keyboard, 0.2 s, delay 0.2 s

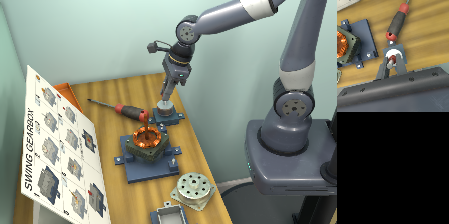R -18 690 928, -33 94 -7, -22 0 98, 18. Base. Camera 791, -1 63 77, 100 1 0

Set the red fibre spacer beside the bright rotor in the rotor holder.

> f7 w1 x6
